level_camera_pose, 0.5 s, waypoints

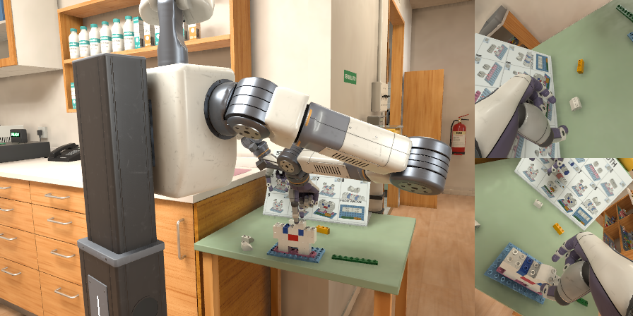R 178 323 1021, 0 100 1, 43 0 90, 28, tips 15 17 124, 15 76 126, 7 44 65, -10 42 58, -22 41 52. L 153 305 1330, 0 100 0, -98 0 19, 28, tips 16 -17 124, 15 -76 125, 6 -43 74, -10 -40 66, -21 -40 59. Base. Camera 447, 0 14 99, 100 3 0
R544581505500600501543500590028t500500500i500500500m500500500r500500500l500500500 L538576583500600500402500519028t500500500i500500500m500500500r500500500l500500500 B500500500

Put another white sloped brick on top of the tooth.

R515587517500600500497500600032t500496500i500504499m499500509r500499507l500499506 L538576583500600499402500519028t500499500i500499500l499500499 B501500501
